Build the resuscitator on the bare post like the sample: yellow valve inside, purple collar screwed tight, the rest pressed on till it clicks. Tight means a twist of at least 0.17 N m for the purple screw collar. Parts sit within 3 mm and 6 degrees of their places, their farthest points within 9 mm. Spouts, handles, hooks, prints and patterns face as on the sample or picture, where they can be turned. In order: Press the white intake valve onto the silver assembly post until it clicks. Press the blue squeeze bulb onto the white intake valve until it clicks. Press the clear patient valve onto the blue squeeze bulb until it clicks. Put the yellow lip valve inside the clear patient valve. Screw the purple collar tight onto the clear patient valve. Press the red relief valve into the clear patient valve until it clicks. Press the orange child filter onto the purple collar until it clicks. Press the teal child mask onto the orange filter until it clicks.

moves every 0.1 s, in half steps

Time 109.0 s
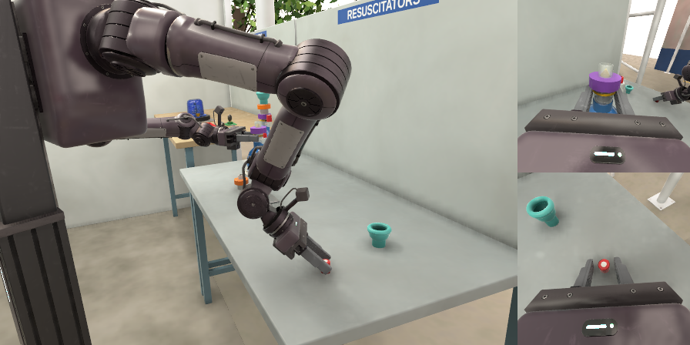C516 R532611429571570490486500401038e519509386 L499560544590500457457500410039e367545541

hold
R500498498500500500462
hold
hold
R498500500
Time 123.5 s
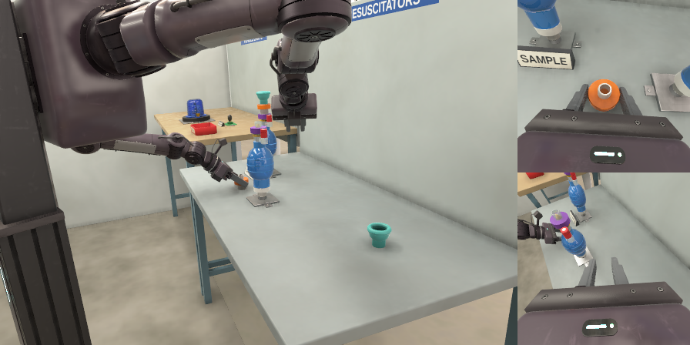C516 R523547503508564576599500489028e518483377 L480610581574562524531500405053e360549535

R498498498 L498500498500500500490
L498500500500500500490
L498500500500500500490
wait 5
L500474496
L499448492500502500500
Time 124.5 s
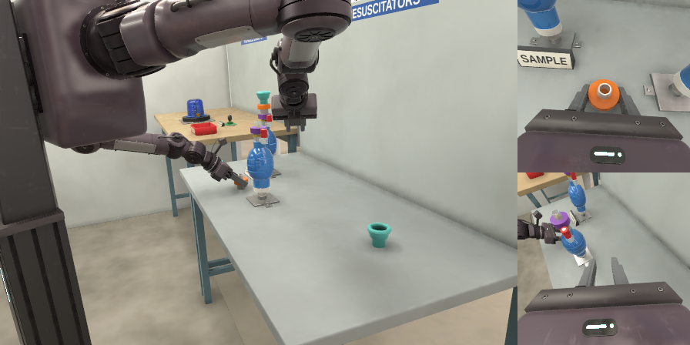C516 R523547503508564576599500489028e518483377 L480608581574563524531500405052e359548535

L501424484500506500500
L502412474500508500500
L503408468500510500500e491486513
L503408466500510500500
L503408468500510500500
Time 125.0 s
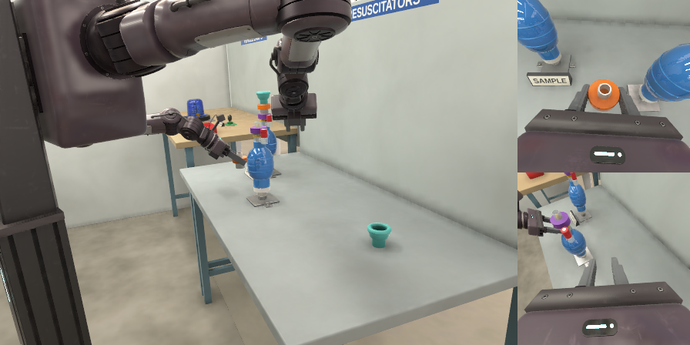C516 R523547503508564576599500489028e518483377 L481582573576563518523500403052e355543541

L503408468500510500500
L503408468500510500500
L503408466500510500500
L501408466500510500500e524484520
L501408466500510500500e530484521
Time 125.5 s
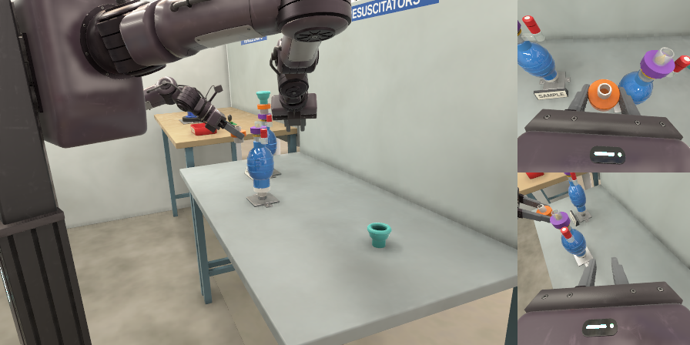C516 R523547503508564576599500489028e518483377 L482559565577563512515500401052e357538546

L503410466500510500500e534480527
L503416470498510500500e538478527
L502430474498508500500
L500448480500506500500
L499472488
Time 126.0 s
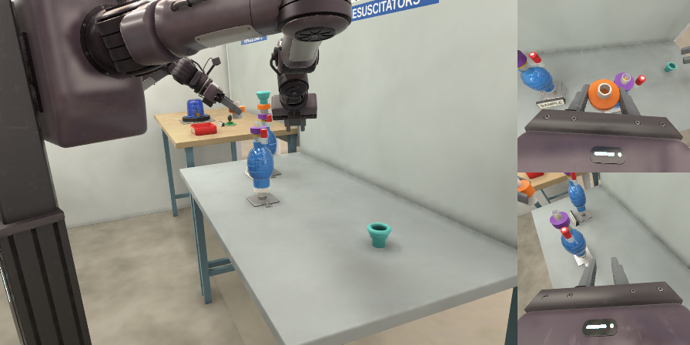C516 R523547503508564576599500489028e518483377 L483539558578563505507500400052e365533552

hold
L498498500
hold
hold
hold
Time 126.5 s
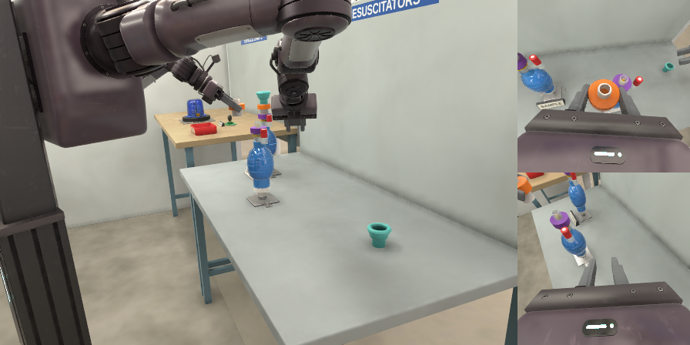C516 R523547503508564576599500489028e518483377 L483538557578563505506500400052e366532552

L513498487501500492500
L528500474501500486500
L535500465500500482500
L539500464502500482500
L539500464502500482500
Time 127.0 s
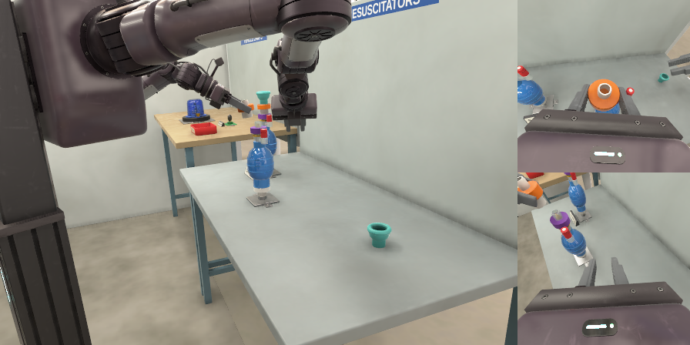C516 R523547503508564576599500489028e518483377 L492538550585552506506500400052e366538548

L535500469500500482500
L526504476501500486500
L517508485501500490500e502524478
L507510493
L504508498
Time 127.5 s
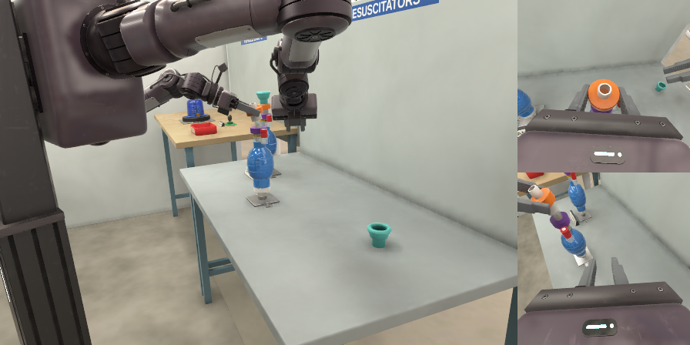C516 R523547503508564576599500489028e518483377 L498540545590543506506500400052e367544542

L504504500
L504502502
L504502500500500502500
L502502500498500504500
L502504500499500514500
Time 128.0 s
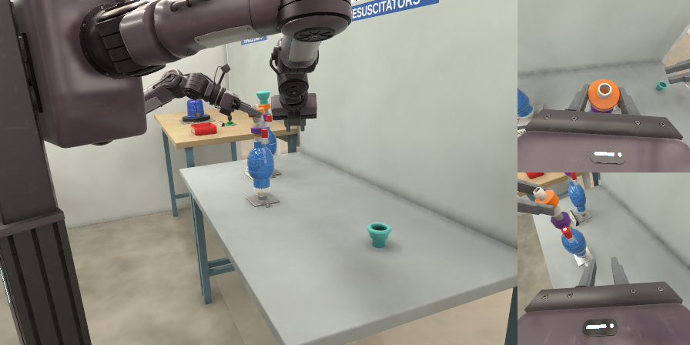C516 R523547503508564576599500489028e518483377 L499542545588546506506500400052e369544542

L504506500498500522500
L504506500498500526500
L504504500498500526500
L500502500499500516500
L498498500
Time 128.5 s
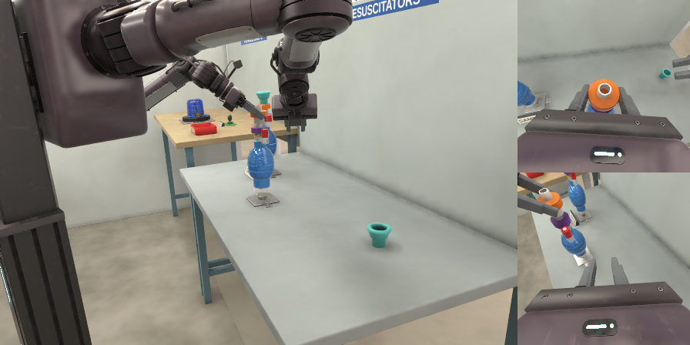C516 R523547503508564576599500489028e518483377 L501543546578563505506500400052e382538548

hold
hold
hold
hold
L496512498
L494524499
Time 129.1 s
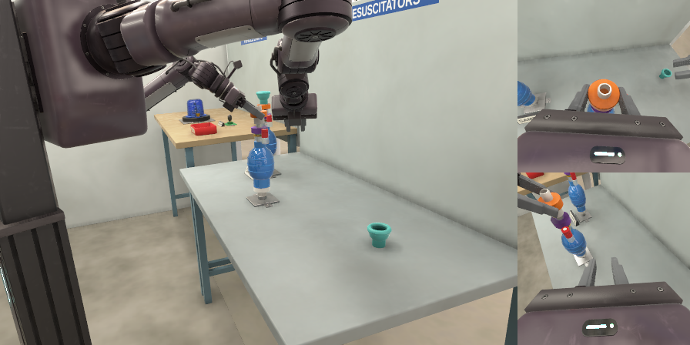C516 R523547503508564576599500489028e518483377 L501544545578563505506500400052e382538547

L492524499500500502500
L492520499
L494526499500500504500
L494532501499500506500
L496538500499500508500
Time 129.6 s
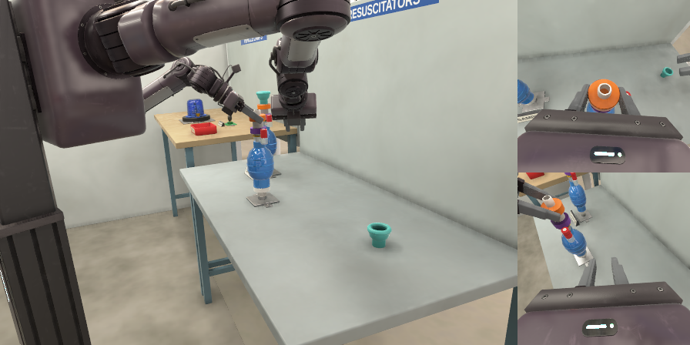C516 R523547503509564576599500489028e518483377 L500546545578562505507500400052e379539547

L496540500
L496542500
L496540500499502510500
hold
hold
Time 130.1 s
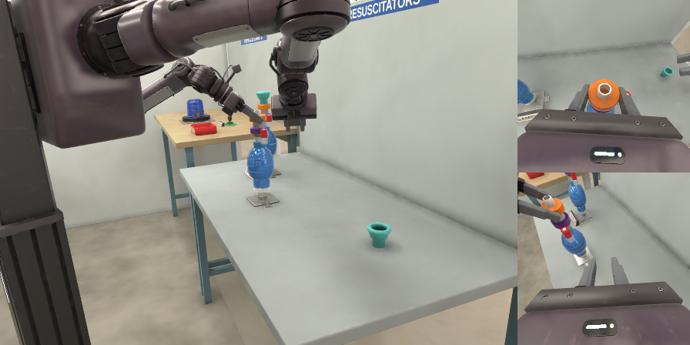C516 R523547503508564576599500489028e518483377 L500546545578562505507500400052e380539547

hold
L496528500501502506500
L496518500500502504500
L498508500500502502500
L498500500e506504495
L498496500500502500500
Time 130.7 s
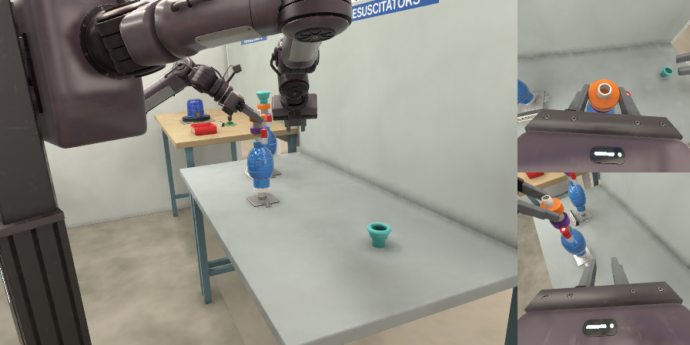C516 R523547503508564576599500489028e518483377 L500546545578563505506500400052e380540546

L498494500
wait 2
L496496498
L496498498502500500515
L496500500
hold
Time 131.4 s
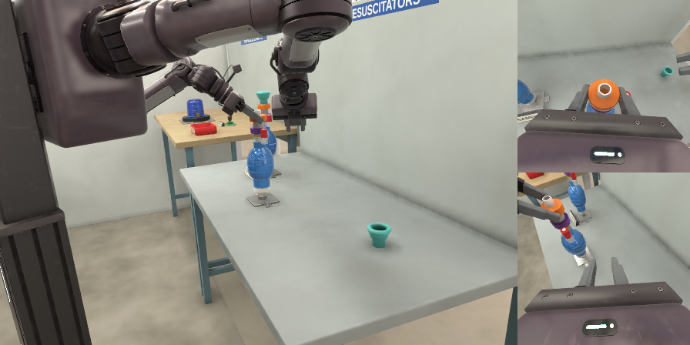C516 R523547503508564576599500489028e518483377 L500546545578563505506500400052e380540546

hold
L498500498
hold
hold
hold
R509512487500510500540 L486476499
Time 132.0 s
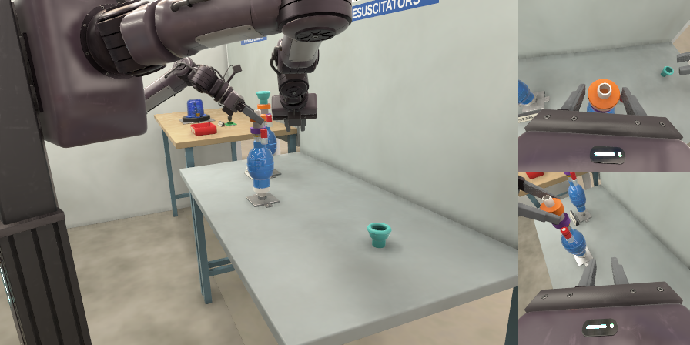C516 R523547503508564576599500489028e518483377 L500546545578563505506500400067e380540546

R524526476500520500540 L474452498
R533538465500526500540 L464438497e495462533
R541546458500530500540 L458440500e480446544
R544548456502532500531 L442472507498498500500e452466528
R544550456500534500500 L427510514498496500500
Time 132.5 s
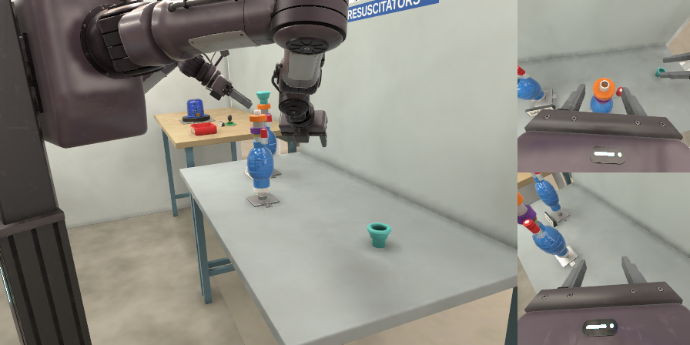C516 R533558494527564572594500465074e515487372 L490534546578563505507500400067e374531554

R542548456500534500500 L420538521500494500500
R542548456500534500500 L420552523500494502500
R544550454500534498500 L422556523500492502500
R544550454500534498500 L424556523500492500500
R542550454500534500500e505520508 L423556521500494500500e392474461
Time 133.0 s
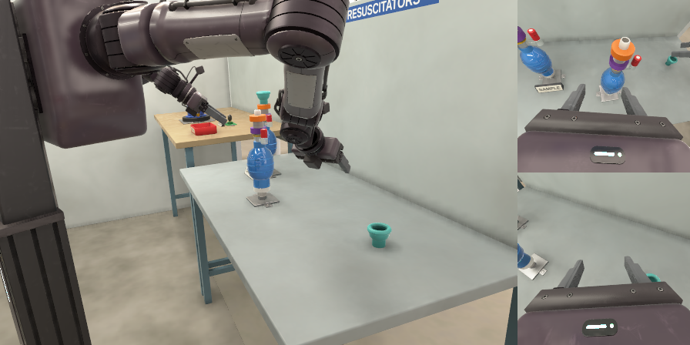C516 R546572481549564559577500436076e515491371 L468548552577563511514500401067e344529548

R540546454500532500500 L425556520500494500500
R538544457500532500500 L429554518500494502500
R539542459500530500500 L433550516500494502500e438488451
R540546456500530498500 L441546515498494500500e453518440
R540548454500532498500 L449540512498494500500e463516447
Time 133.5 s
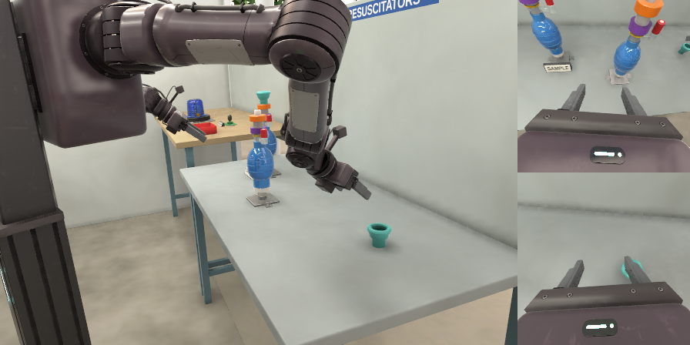C516 R558585469564564542554500416076e516496374 L450561557576564514519500402067e323524535

R540548452500534500500 L467524509e479506470
R540546452500534500500 L486510501
R535542459500528500500
R525532468500522500500 L498500498
R514518479500514500500
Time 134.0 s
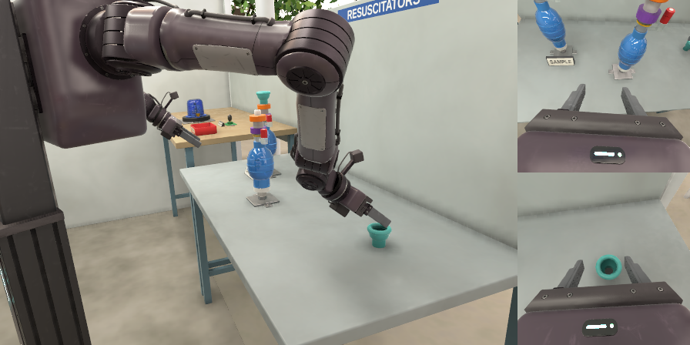C516 R568598458573564522529500404076e519500380 L446565558575564515520500402067e320524530

R505506490500506500500
R500498498
hold
hold
hold
R508516503
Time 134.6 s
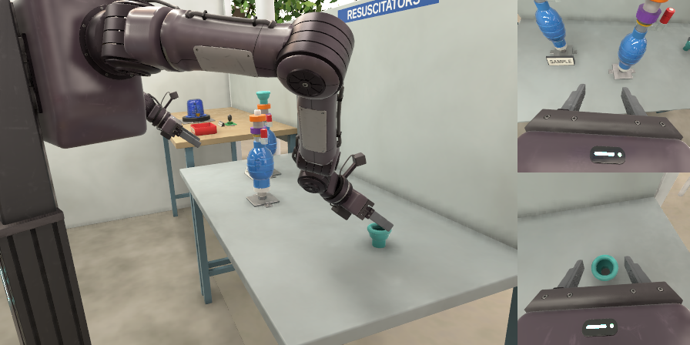C516 R569599457574564520526500403076e519501380 L446565558575564515520500402067e320524530

R518534504
R516538503
R510532503
R502518500
hold
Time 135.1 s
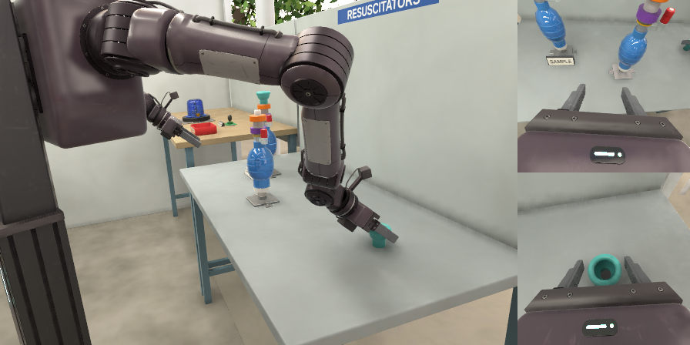C516 R572607458574564520526500403076e520505386 L446565558575564515520500402067e320524530

hold
R500498498500500500460
R500498500500500500460
R500498500500500500460
hold
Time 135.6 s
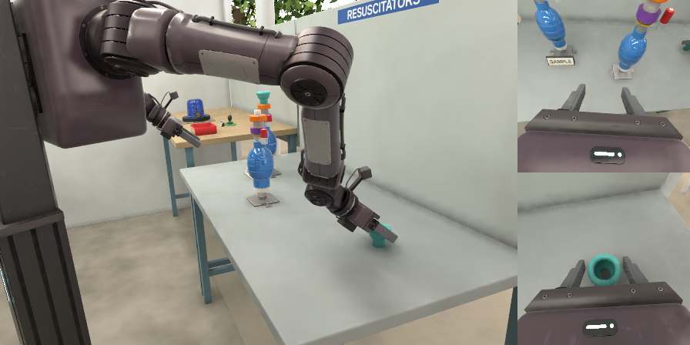C516 R572607458574564520526500404063e520505386 L446565558575564515520500402067e320524530

R498498498500500500460
R498498498500500500490
R498498498500500498490
R500498500500500498490
R498498500500500500500
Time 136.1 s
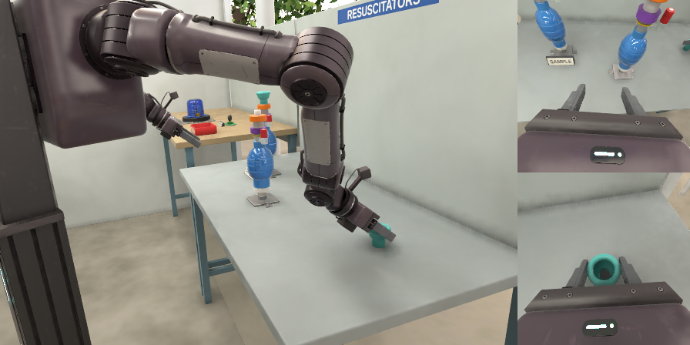C516 R572607458574564520526500404056e520505386 L446565558575564515520500402067e320524530

hold
hold
hold
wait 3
R494474505500498500500e501484494
R485448513500492500500
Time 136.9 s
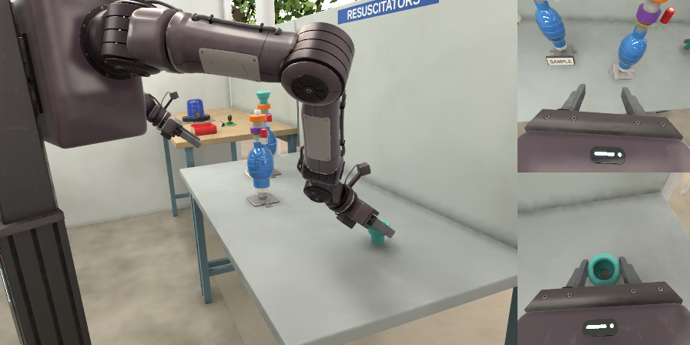C516 R571603459574564521528500404056e520504386 L446565558575564515520500402067e320524530

R467436531500482500500
R448434551500474500500
R439434561500470500500
R437436562500468500500
R439436561502468500500
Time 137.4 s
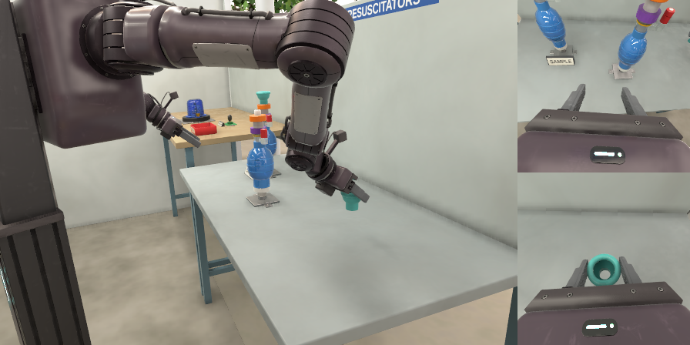C516 R557585474566564540552500415056e519497379 L446565558575564515520500402067e320524530

R439436561502468500500e500480498
R437436562500468500500
R437436560500468500500
R437436560500468500500
R437436560500468500500
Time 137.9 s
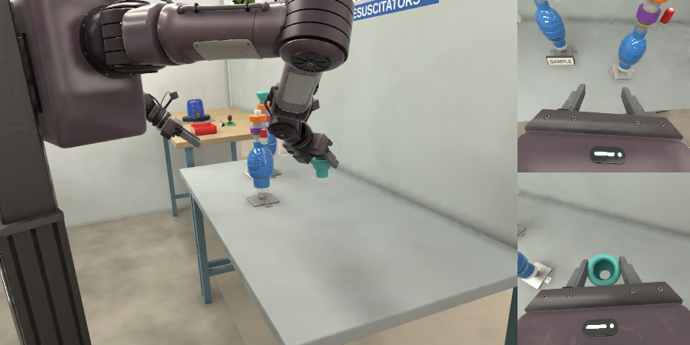C516 R539568491551564558576500434056e519492379 L446565558575564515520500402067e320524530

R435436560500468500500
R435436558500468500500e510478527
R435436558500468500500e511474533
R437434558500468500500e511470537
R435434558500468502500
